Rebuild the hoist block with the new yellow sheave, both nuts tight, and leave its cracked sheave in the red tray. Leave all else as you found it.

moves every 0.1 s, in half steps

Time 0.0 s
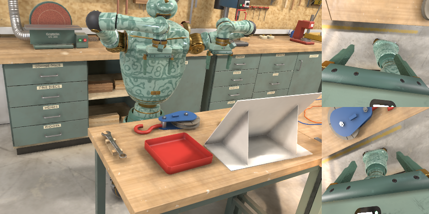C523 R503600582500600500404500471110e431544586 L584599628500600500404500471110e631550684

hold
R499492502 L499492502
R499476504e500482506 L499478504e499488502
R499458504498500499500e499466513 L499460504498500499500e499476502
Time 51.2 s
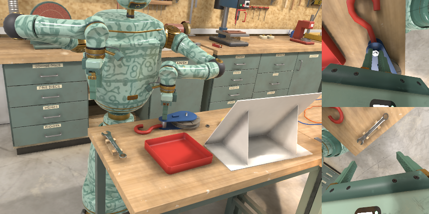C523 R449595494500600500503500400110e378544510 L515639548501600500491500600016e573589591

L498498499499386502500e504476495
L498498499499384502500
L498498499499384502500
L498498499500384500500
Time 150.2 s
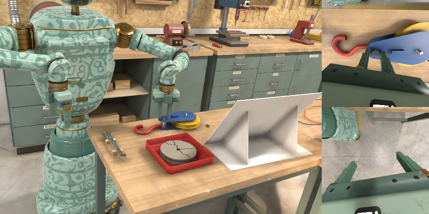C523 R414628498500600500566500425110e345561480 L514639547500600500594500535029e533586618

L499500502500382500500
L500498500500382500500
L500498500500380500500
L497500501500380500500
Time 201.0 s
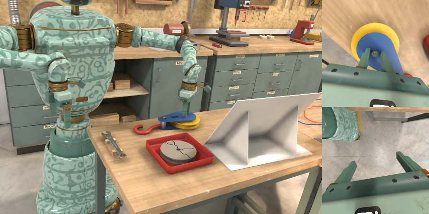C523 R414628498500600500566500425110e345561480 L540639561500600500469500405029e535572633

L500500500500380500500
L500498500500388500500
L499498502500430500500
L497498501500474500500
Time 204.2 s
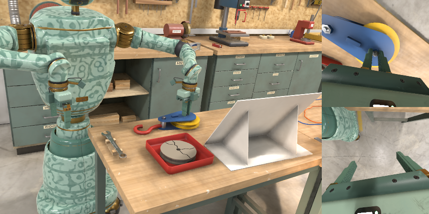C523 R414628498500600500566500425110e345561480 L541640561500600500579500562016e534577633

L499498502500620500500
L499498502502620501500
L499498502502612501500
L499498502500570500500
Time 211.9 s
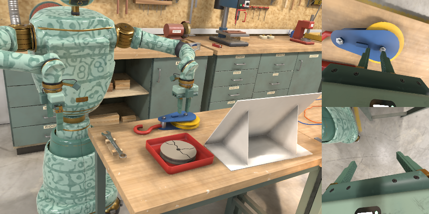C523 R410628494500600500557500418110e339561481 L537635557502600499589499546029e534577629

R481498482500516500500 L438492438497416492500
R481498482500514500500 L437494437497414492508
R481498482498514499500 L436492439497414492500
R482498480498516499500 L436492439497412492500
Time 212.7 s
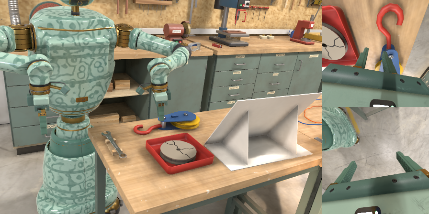C523 R402628486500600500536500407110e330561483 L508632529513599506477498597037e530573594

R482498480500516500500 L433492442502412494500
R481498482500516500500 L433492442504414495500
R481498482500516500500 L433492442506414496500
R481498482500516500500 L433492442508414497500
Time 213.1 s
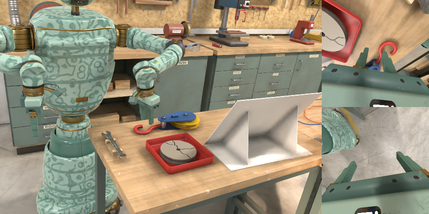C523 R398628482500600500524500403110e327561485 L494630517510598516424497564037e520567574

R482498480500516500500 L431492441508414497500
R481498482500514500500 L431492441508414497500
R483498483500514500500 L431490441508414497500
R481498482500516500500 L431492441508416497500
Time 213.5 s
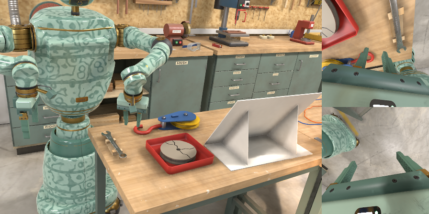C523 R394628477500600500514500401110e323561486 L480629504499597526400497506037e504563558

R481498482500516500500 L429492438506416496500
R483500483498514499500 L434492442505420498500e426522458
R489500489498508499500 L458496464503448499500e454524476
L485500488
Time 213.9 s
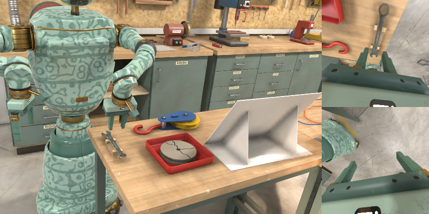C523 R391628474500600500504500400110e320561487 L467627494487595527410500457037e488565550

hold
R501498503
L499500502500500500500
hold
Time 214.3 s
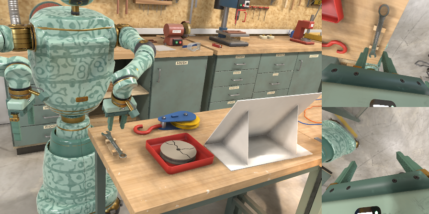C523 R391628474500600500504500400110e320561487 L467627493486596526411500454037e488565550

R499498502
R497498501
hold
hold
hold
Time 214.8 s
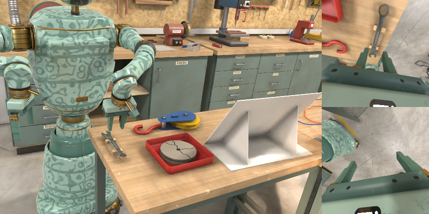C523 R391628474500600499504499400110e320561488 L467627493486596526411500454037e488565550

L499536504e501532503
L497572507e500554504
L496584509
L497572507
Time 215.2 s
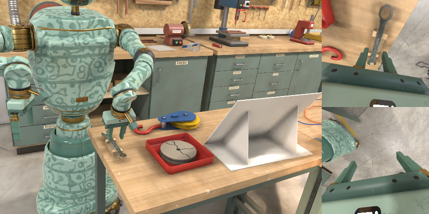C523 R391628474500600499504499400110e320561488 L466641494486595527411500454037e488574550

L498558506
L499544504
L500524500
L500508500
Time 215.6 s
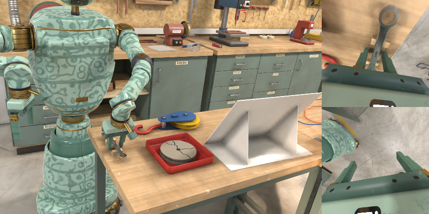C523 R391628474500600499504499400110e320561488 L466649495486595527411500454037e486580550

hold
hold
R543500523503496493500 L499498502500500500463
R584502543503490486500 L499494502
R603504555504488484500 L502466501
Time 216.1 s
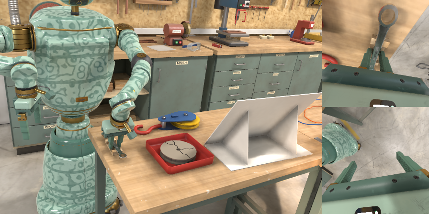C523 R399628478505600501507501400110e325561485 L466649495486595527411500454017e486579550

R603502555505488482500 L504434501500498500500
R603502555505488482500 L516404508498490499500
R603502555505488482500e571508483 L533396519498484499500
R605502556505488481500e572510487 L570416536499478497500
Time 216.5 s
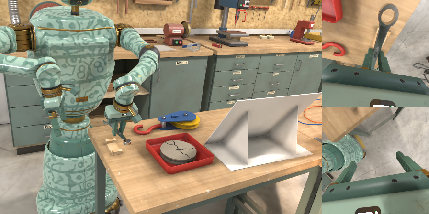C523 R421629489516599505516503401110e340563481 L469631496486596524414500449017e496569553

R603502555503488480500 L596448550501474498500
R603502555503488482500 L612476560501472498500
R603502555505488482500 L617492563501474498500
R603502555505488481500 L619498563501474498500
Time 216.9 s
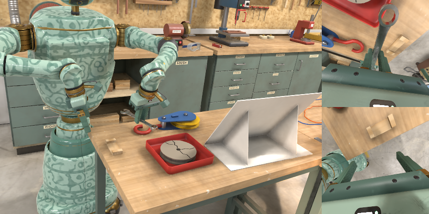C523 R440629499526596509524503403110e357567479 L488625506483596521424501435017e514563568

R601502554503488480500 L617500563500474496500
R601502554503488480500 L617500563500476496500
R602500557503488480460 L617500563499476497500
R603500555503488480460 L617498563499476497500
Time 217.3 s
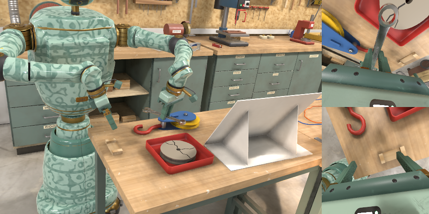C523 R464630512539591516534503406099e373573482 L516625520482597516439501421017e526563584

R601502554505488482460 L617498563500476496500
R599504554505488482469 L615500562501476496500
R599510554503488480500 L614504559501474496500
R593526549505488481500 L609522557500474496500
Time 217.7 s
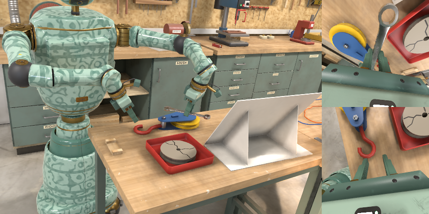C523 R482631522546586522541502409040e390580489 L538625531481597513452502412017e532564596

R580540544505488481500 L598536553500476496500
R549530528 L561528532499486497500
R518512509500498494500 L522510511499494497500
hold
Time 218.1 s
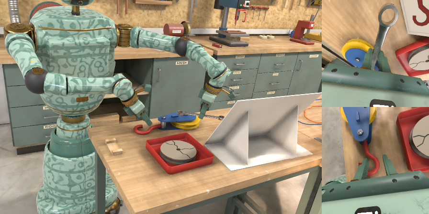C523 R496637529553580528547500412040e397587496 L555631540481598510465502406017e533567599

hold
hold
hold
R492520499500508500500
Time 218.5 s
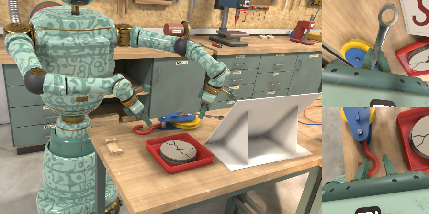C523 R496637529553580528547500412040e397588496 L555631540482598510465503406017e533567600

R487542499500516500500
R487548499500516500500e489520500
R493544497500510500500
R496540499500506500500
